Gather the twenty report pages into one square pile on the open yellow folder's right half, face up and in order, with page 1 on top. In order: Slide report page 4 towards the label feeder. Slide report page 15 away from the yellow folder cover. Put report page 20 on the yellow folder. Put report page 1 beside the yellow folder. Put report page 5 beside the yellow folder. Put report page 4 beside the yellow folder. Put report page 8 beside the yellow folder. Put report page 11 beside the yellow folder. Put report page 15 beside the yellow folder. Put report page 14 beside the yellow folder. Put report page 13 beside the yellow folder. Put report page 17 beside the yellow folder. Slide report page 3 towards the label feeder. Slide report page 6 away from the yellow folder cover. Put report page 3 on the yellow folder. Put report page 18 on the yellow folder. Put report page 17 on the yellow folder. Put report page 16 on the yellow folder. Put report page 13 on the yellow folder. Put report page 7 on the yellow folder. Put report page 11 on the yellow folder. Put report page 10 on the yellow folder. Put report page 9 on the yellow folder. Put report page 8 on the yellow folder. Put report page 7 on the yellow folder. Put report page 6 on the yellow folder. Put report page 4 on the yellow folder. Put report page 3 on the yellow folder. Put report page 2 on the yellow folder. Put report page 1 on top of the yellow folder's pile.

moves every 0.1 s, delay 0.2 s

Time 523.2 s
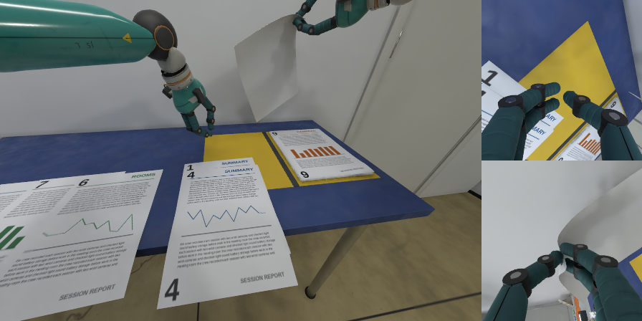C535 R539487390432518571512598487000t500493647i512505648m488506648e604454281 L475551365522591536548458577004t500511645i512490647m488490647e417497285 E500535

R524534474496500496500e521503484
R527533471495500495500
R528532469494500495500
R529533469494500495500
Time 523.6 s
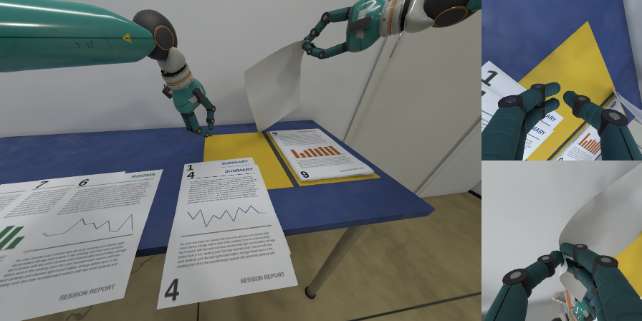C535 R547501381433523570516597483000t500493647i512505648m488506648e612457276 L475551365522591536548458577004t500511645i512490647m488490647e416497285 E500535

R528532471494499494500
R528534471494499494500
R527534472494500494500
R527536473494500494500
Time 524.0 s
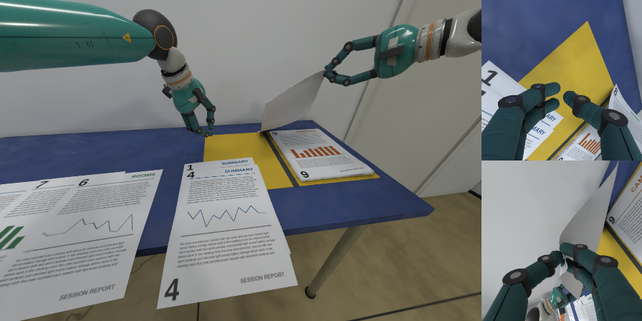C535 R559516368435535568524594475000t500493647i512505648m488506648e620457268 L475551365522591536548458577004t500511645i512490647m488490647e416497286 E500535

R526537475494500495500e506501493
R525540477493500494500e503503497
R523542480493499493500e501507499
R523542483493500494500e499509502
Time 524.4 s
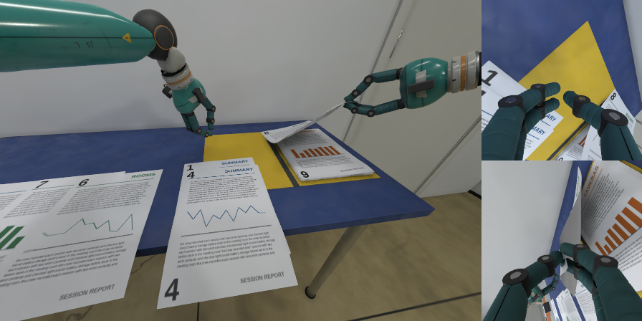C535 R571531356439546564532589467000t500493647i512505648m488506648e625458262 L475551365522591536548458577004t500511645i512490647m488490647e416497286 E500535

R520542486493500494500
R517541488493500493500
R514535491494500493500
R512531493494500495500
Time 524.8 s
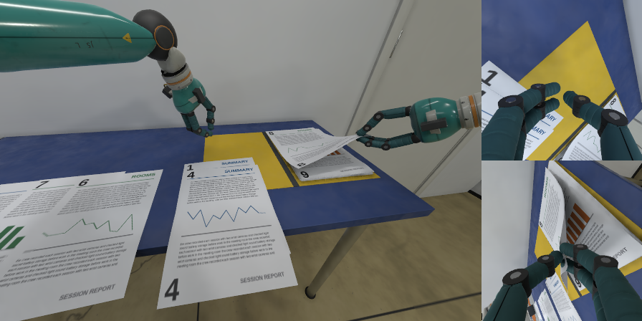C535 R581551348443558558540581458000t500493647i512505648m488506648e625462263 L475551365522591536548458577004t500511645i512490647m488490647e416497286 E500535

R507518497497500497500
hold
hold
hold
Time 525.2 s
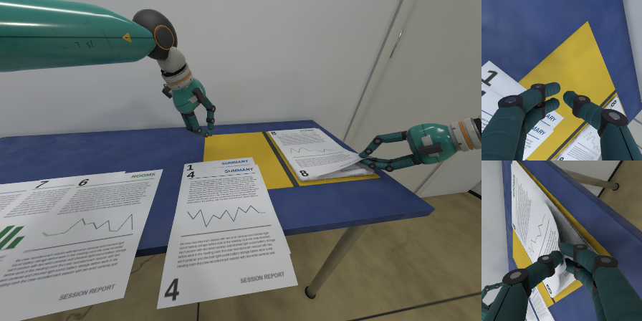C535 R587564345448567553546575452000t500493647i512505648m488506648e623467266 L475551365522591536548458577004t500511645i512490647m488490647e416497286 E500535

R501501497
R502503495i500495498
R502502497t500504497i500498498m500498498
R501500499t500497498i500504499m500504499
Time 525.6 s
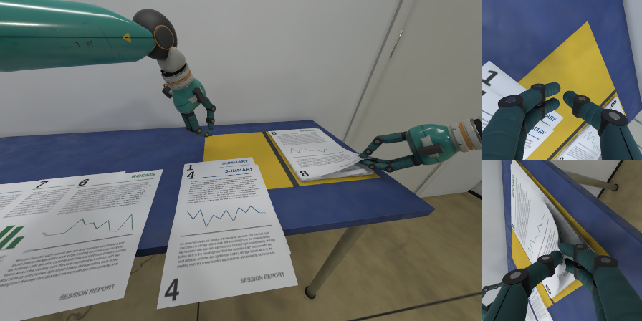C535 R587564344448567554547575452000t500493647i512505648m488506648e623467265 L475551365522591536548458577004t500511645i512490647m488490647e416497286 E500535

Rt500492499i500509499m500508499
Rt500492499i500509499m500509499
Ri500507500m500506500
Ri500503500
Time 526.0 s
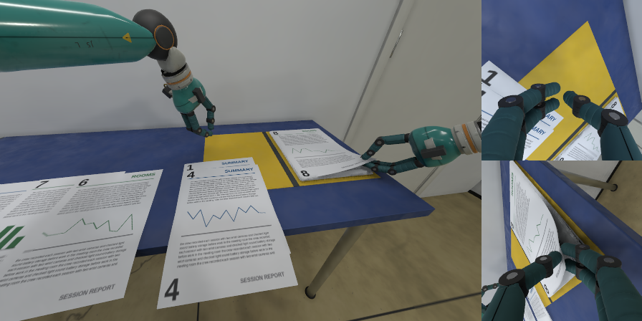C535 R587564343448567554546575452002t500490646i512508647m488509647e624467265 L475551365522591536548458577004t500511645i512490647m488490647e416497286 E500535

hold
R502500498
R512499487
R523496475t500498500i500502500m500503500
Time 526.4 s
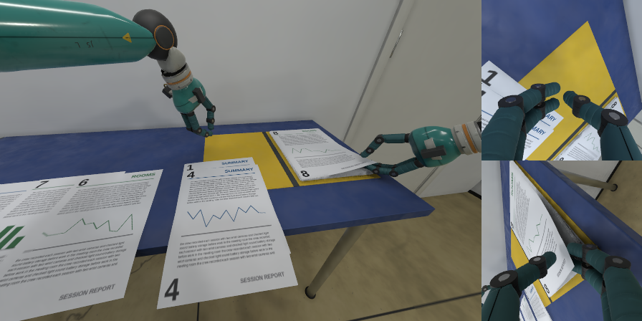C535 R587564343448567554547575452013t500484645i512514646m488514646e624467265 L475551365522591536548458577004t500511645i512490647m488490647e416497286 E500535

R527489472503501503500e518489473
R525481474505501505500i500502500m500502500
R523476475507501506500
R520473479508501507500
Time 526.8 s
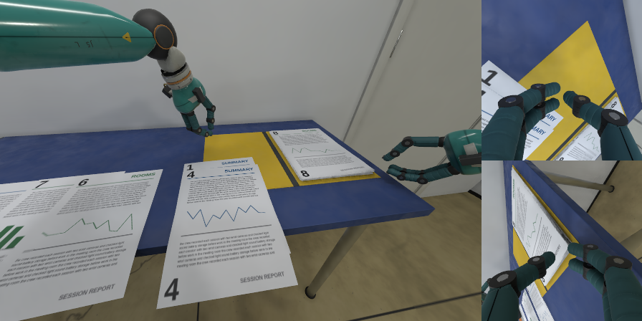C535 R597560333447564556544577454017t500483645i512516646m488517646e629464257 L475551365522591536548458577004t500511645i512490647m488490647e416496286 E500535

R512484487505500505500
R504494496
hold
hold
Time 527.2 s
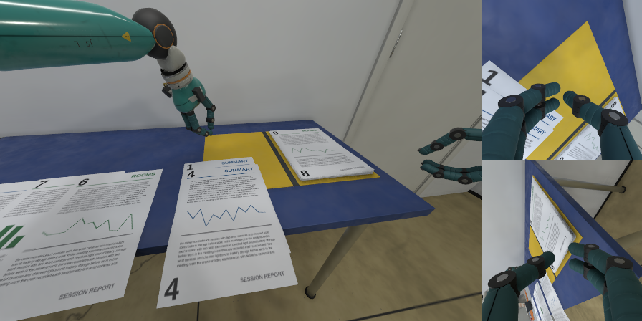C535 R604551326443554562537584461017t500482645i512517646m488517646e635460244 L475551366522591536548458577004t500511645i512490647m488490647e416496286 E500535

hold
hold
R500501500
hold
hold
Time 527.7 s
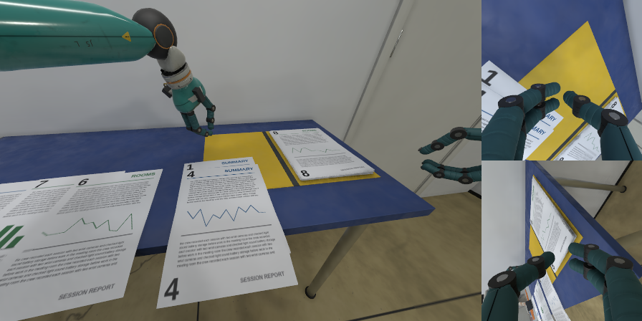C535 R604551326443554562537584460017t500482645i512517646m488517646e635460244 L475551365522591536548458577004t500511645i512490647m488490647e416496286 E500535

hold
B499501500
B497504498
R500500499 B493508496
B489512494
B486516492
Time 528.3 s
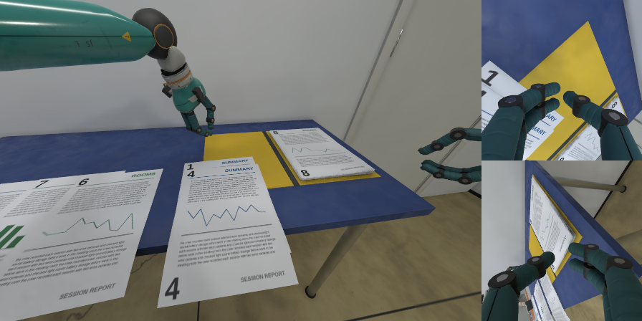C535 R604552326443554562537584460017t500482645i512517646m488517646e635460244 L475551365522591536548458577004t500511645i512490647m488490647e416496286 E500535

B483521490
B480524489
B477527487
B475530486
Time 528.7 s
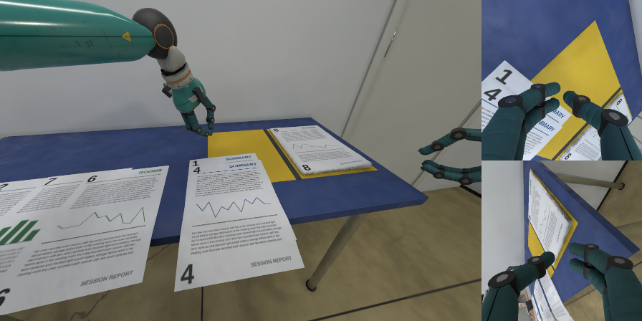C535 R604552326443554562537584460017t500482645i512517646m488517646e635460244 L475551365522591536548458577004t500511645i512490647m488490647e416496286 E500535

B473533484
B472534484
B470536483
B469537482
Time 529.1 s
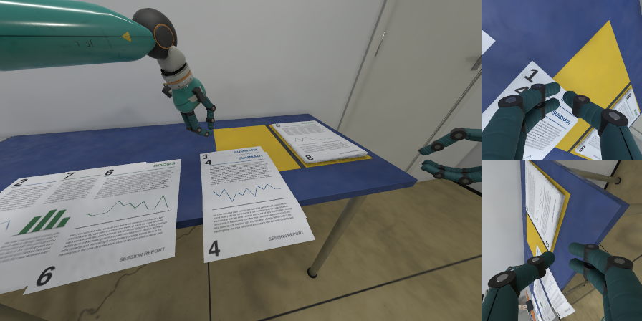C535 R604552326443554562537584460017t500482645i512517646m488517646e635460244 L475551366522591536548458577004t500511645i512490647m488490647e416496286 E500535

B469538482
B469537482
B469537482
B470536483
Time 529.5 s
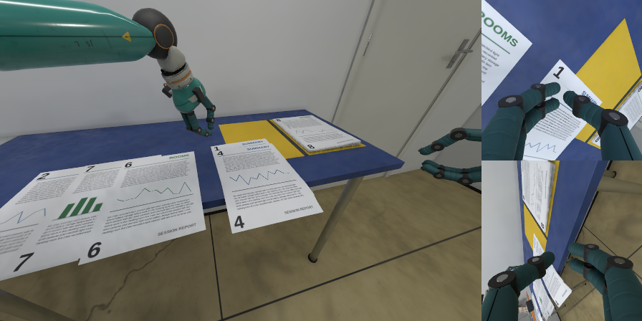C535 R604552326443554562537584461017t500482645i512517646m488517646e635460244 L475551366522591536548458577004t500511645i512490647m488490647e416497286 E500535

B471535483
B472534484
B474532485
B476528487
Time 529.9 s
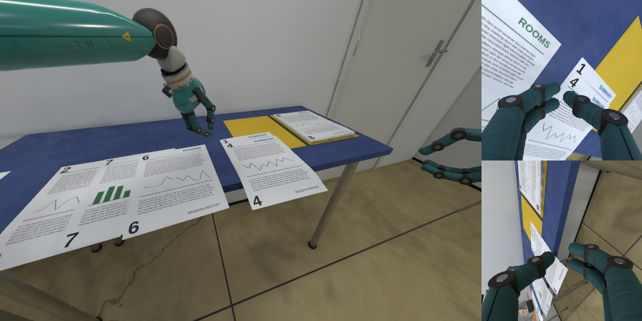C535 R604552326443554562537584461017t500482645i512517646m488517646e635460244 L475551366522591536548458577004t500511645i512490647m488490647e416497286 E500535

B478525488
B481522489
B485518491
B488514493
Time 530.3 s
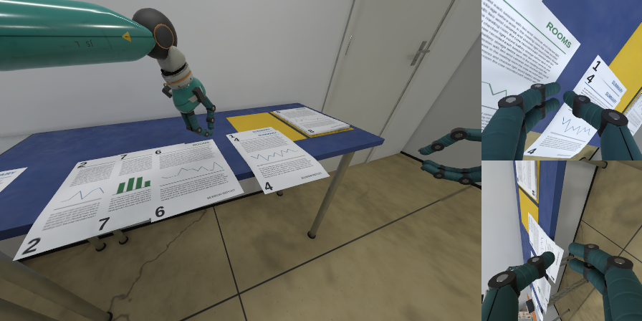C535 R604551326443554562537584460017t500482645i512517646m488517646e635460244 L475551366522591536548458577004t500511645i512490647m488490647e416496286 E500535

B491511495
B495507497
hold
hold
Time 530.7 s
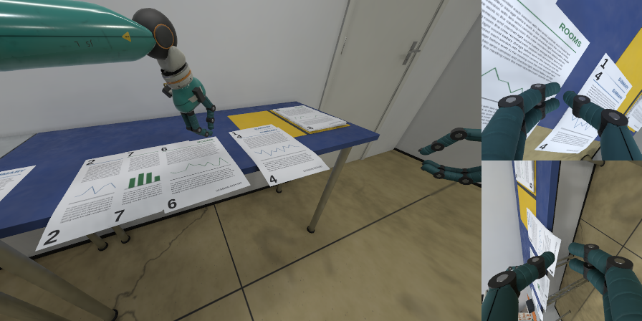C535 R604552326443554562537584460017t500482645i512517646m488517646e635460244 L475551366522591536548458577004t500511645i512490647m488490647e416497286 E500535

hold
hold
hold
R479509495501500501500
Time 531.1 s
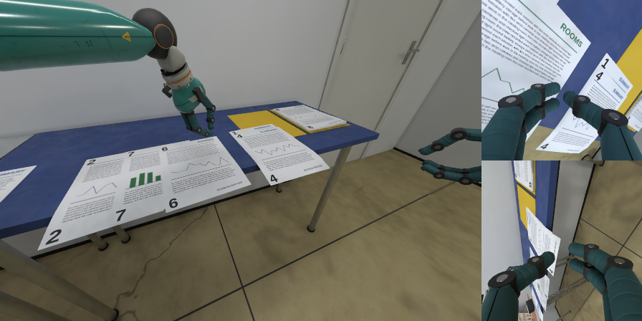C535 R604552326443554562537584460017t500482645i512517646m488517646e635460244 L475551365522591536548458577004t500511645i512490647m488490647e416496286 E500535

R458518491503500503500
R451521490503499503500
R453520490503499503500
R463515492503500502500
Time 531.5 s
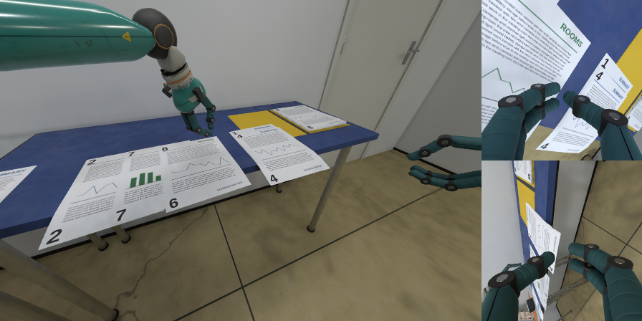C535 R595555324442552563535586462017t500482645i512517646m488517646e636464244 L475551365522591536548458577004t500511645i512490647m488490647e416497286 E500535

R474511494502500502500
R480508496
R481508495501500501500
R480509495502500501500
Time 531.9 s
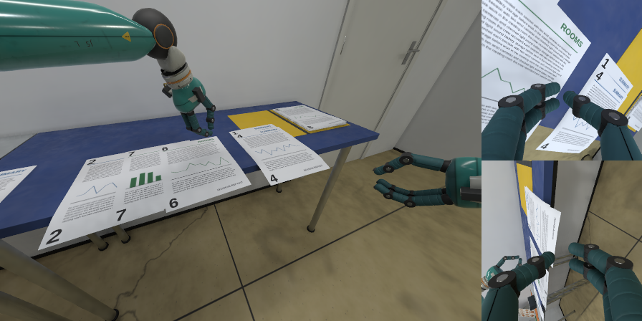C535 R578562321440547564532588466017t500482645i512517646m488517646e636474244 L475551365522591536548458577004t500511645i512490647m488490647e416496286 E500535

R472512494502499502500
R463515493503500502500
R458518492503500503500
R457519491503500503500
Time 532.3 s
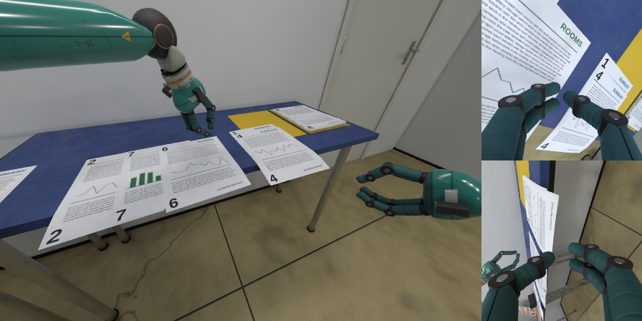C535 R568566318438544565531590468017t500482645i512517646m488517646e636490234 L475551366522591536548458577004t500511645i512490647m488490647e416497286 E500535

R453519491504500503500
R452521489503501503500
R451521489503500503500 L502510499
R452520490504500503500 L504525498
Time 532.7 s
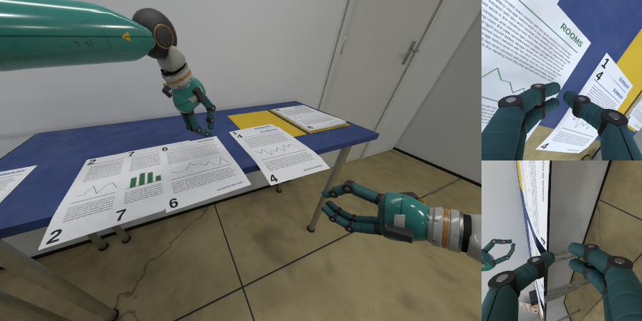C535 R548574314436538567527592472017t500482645i512517646m488517646e627516224 L475551365522591536548458577004t500511645i512490647m488490647e416496286 E500535

R451521490504500503500 L505535497
R451521489503500503500 L504536498
R452519492503500503500 L502529499
R452519495502500503500 L501520499
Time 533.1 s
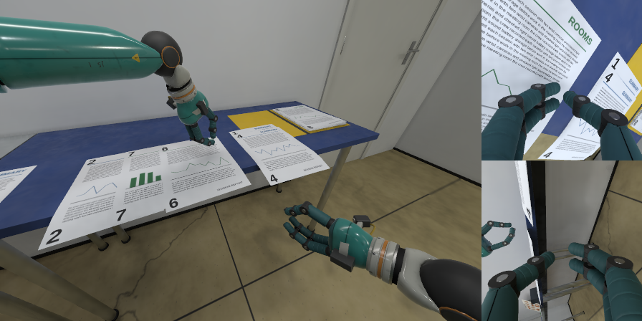C535 R527583310435532569522595477017t500482645i512517646m488517646e609535217 L477560365522591535548458577004t500511645i512490647m488490647e419501285 E500535

R454517505502500502500e453520503 L500510501
R457515518e453516515 L500505500
R461511528e458510527 L500502500
R467506533e466503533
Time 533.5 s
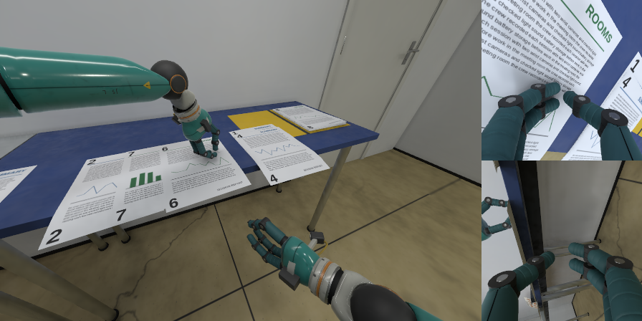C535 R506591309434526570518597481017t500482645i512517646m488517646e590546216 L477569365522591536548458577003t500511645i512490647m488490647e421504284 E500535

R474502536e471499535
R477499537 Li500499501
R484486527 Lm500499501
R493466512 Li500498501
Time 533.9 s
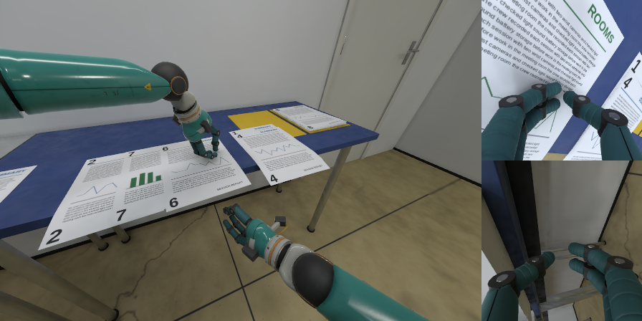C535 R490594323433526570518597482017t500482645i512517646m488517646e573548229 L477570365522591536548458577002t500511645i512491646m488491646e421505284 E500535

R499456502 Lm500498501
R500455500 Li500497501
R498465499500497500500
R494483497500492501500
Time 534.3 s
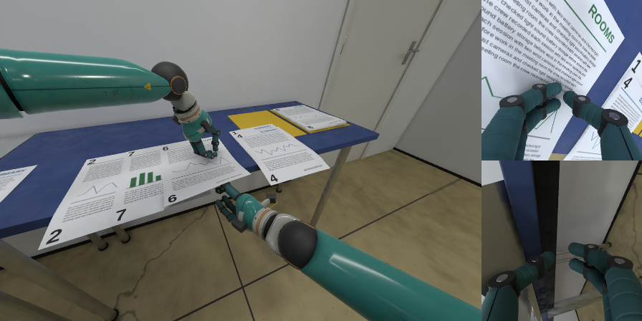C535 R486582330434526570518597481017t500482645i512517646m488517646e575545237 L477570365522591536548458577002t500511645i512492646m488492646e421505284 E500535

R490494495500489501500 Li500497501m500497501
R486499492500488500500 Li500496502
R485500491500487500500
R487501492500487500500
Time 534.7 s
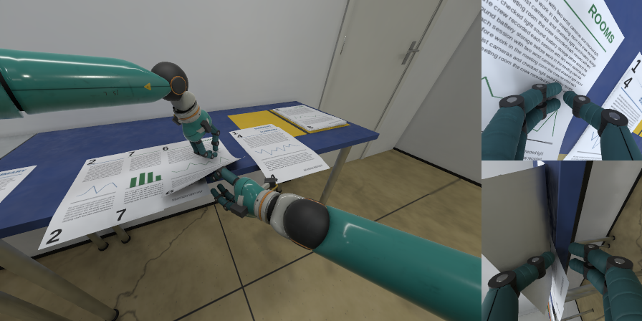C535 R483572328427526563520597483017t500482645i512517646m488517646e584540246 L477570365522591536548458577002t500511645i512492646m488492646e421505284 E500535

R491500495500491500500 Li500496502
R497501499500496500500
Lm500497502
Li500495502
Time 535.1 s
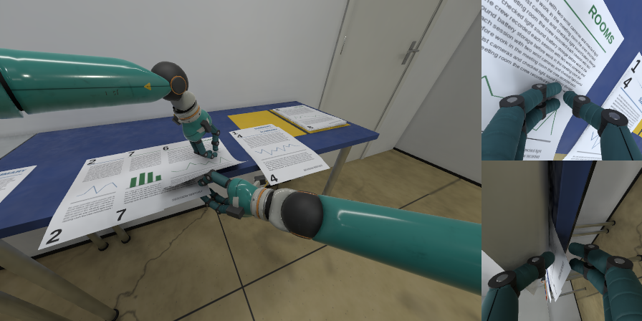C535 R478573324417526550522597487017t500482645i512517646m488517646e585534255 L477570365522591536548458577002t500511645i512491646m488491646e421505284 E500535

hold
Lm500497501
hold
R500499501
hold
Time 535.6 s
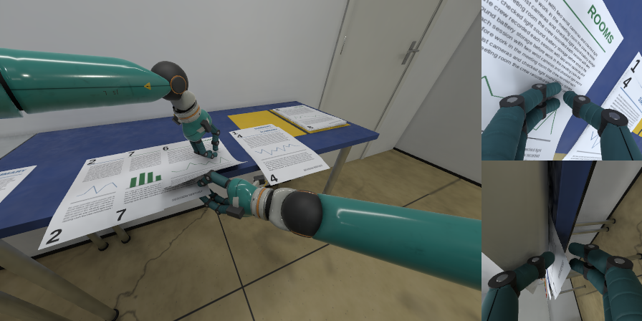C535 R478573324417526549522597487017t500482645i512517646m488517646e585533256 L477569365522591536548458577003t500511645i512491647m488491647e421505284 E500535

Li500495501
hold
Lm500497501
hold
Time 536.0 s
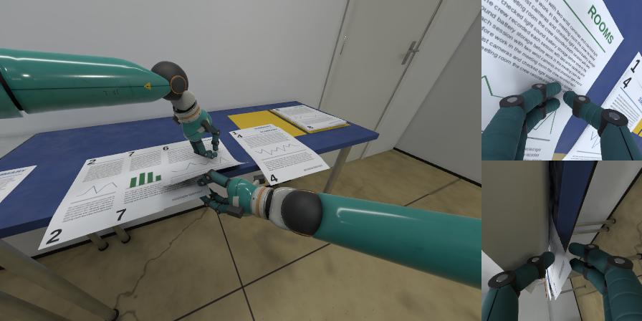C535 R478573324417526549522597487017t500482645i512517646m488517646e586533256 L477569365522591536548458577003t500511645i512491647m488491647e421504284 E500535

Li500495502
hold
Rt500502500i500498500m500498500
Rt500504500i500495500m500495500 L497497498m500497501
Rt500504500 L492490496
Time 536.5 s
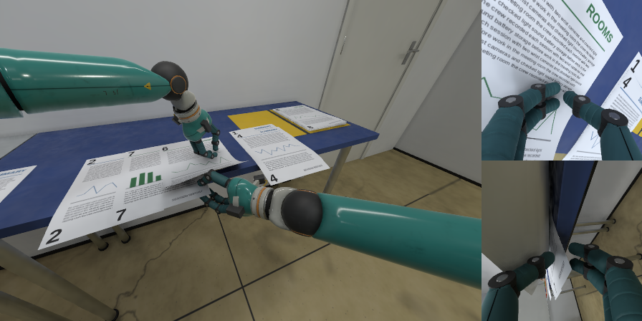C535 R478573324417526549522597487017t500482645i512517646m488517646e586533256 L477569365522591536548458577003t500511645i512490646m488490647e421505284 E500535

Rt500504500i500495500m500495500 L480486490500499500500i500498501m500499500
Rt500504500i500495500m500495500 L466487483500498500500i500503499m500502499
R500500500t500504500i500495500m500495500 L458491479500497499500
Rt500504500i500495500m500495500 L456492478500497499500
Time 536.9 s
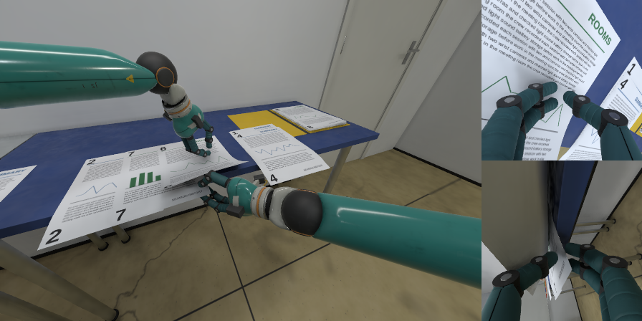C535 R478572324417526549522597487008t500487645i512512647m488512647e585533256 L471565361522591536547458577006t500511645i512486648m488488647e415503282 E500535

Rt500504500i500495500m500495500 L457493479500497500500i500502499
Rt500504500i500495500m500495500 L458495479499497500500
Rt500505500i500495500m500495500 L458498478499497500500
Rt500505500i500494500m500494500 L457500478500497500500
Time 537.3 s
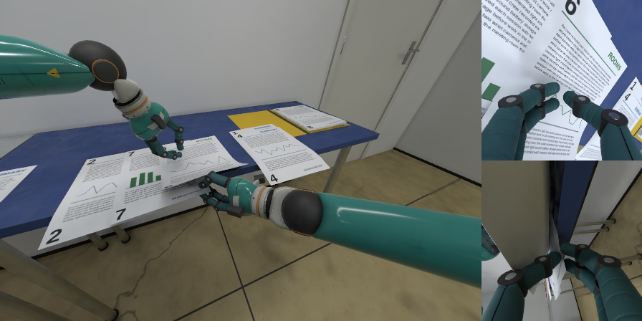C535 R478572324417526549522597487000t500491645i512506647m488506647e586533256 L451561352520590538543457579004t500511645i512490647m488490647e396502272 E500535

Rt500502499i500498499m500497499 L458502479500498500500
Rt500506498i500495498m500494498 L458504479499498500500
Rt500507497i500494497 L458507479499497500500
L458508479500497500500
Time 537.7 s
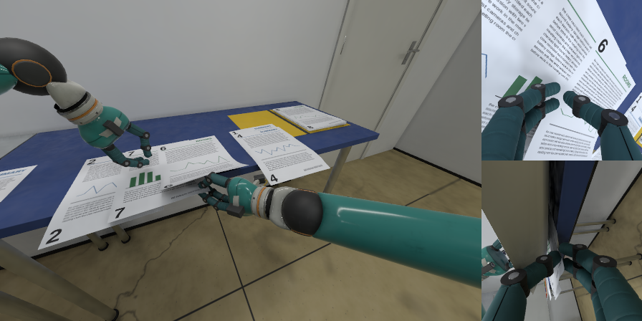C535 R478572324417526549522597487000t500491647i512505648m488505648e586533256 L433561342519590538540457581004t500511645i512490647m488490647e381498260 E500535

L457510479500497500500
L458511480500497500500
L470513485500498500500
L484514492
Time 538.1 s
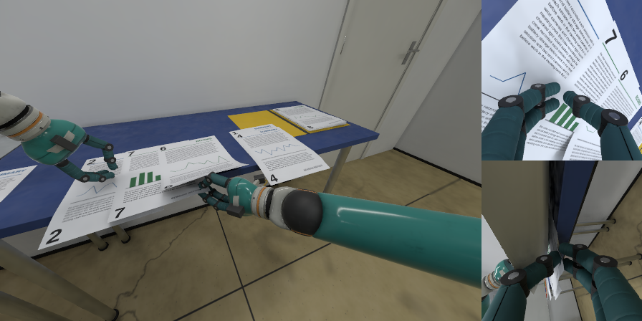C535 R478572324417526549522597487000t500491647i512505648m488505648e586533256 L413565333517591539536458583004t500511645i512490647m488490647e371493247 E500535

L482511494
L474504493
L468502491
L467502492m500498501
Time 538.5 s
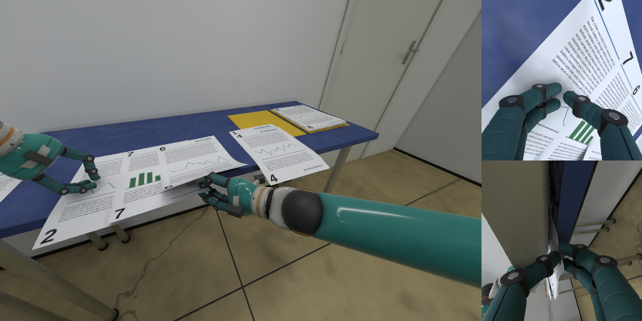C535 R478572324417526549522597487000t500491647i512505648m488505648e585533256 L403570328516590539535457583001t500511645i512492646m488492646e368491241 E500535

L467502492i500497501
L467502492i500497502
L467502491i500496502m500497502
L469502492m500496502
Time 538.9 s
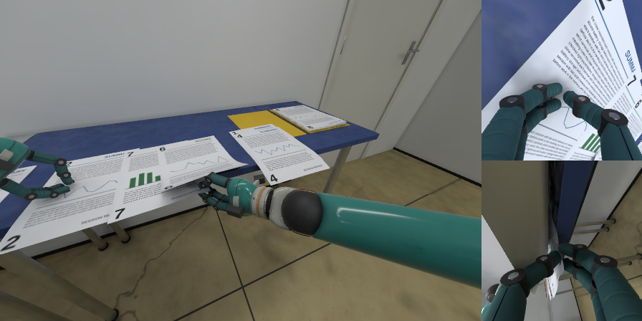C535 R478573324417526549522597487000t500491647i512505648m488505648e586533256 L389570325516590539535457583001t500511645i512493645m488492646e365487236 E500535

L482497496i500495502
L501490501i500495502
L523488510500501500500i500497501
L538489517500502500500i500501499m500501499
